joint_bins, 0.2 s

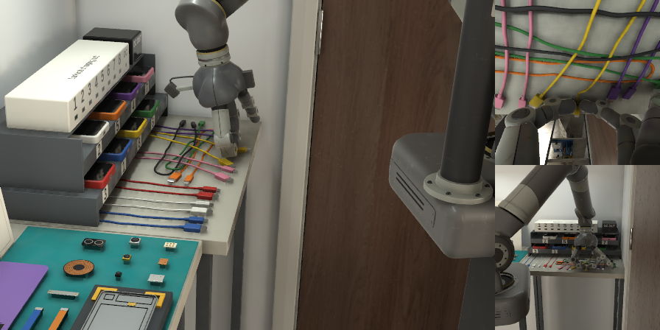R joints -28 42 30 96 -51 72 68, 428 382 855, -2 -22 -97, 96 -28 4, 4, tips 0 -15 157, 30 125 156, 0 13 160, -30 126 156. Torso joints 709. Base. Camera -944 607 1415, 90 -17 -39, -17 -99 4

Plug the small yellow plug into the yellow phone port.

129 124 129 131 128 125 130 0 128 128 128 128 130 126 128 128 128 128 128 128 128 128 128 128
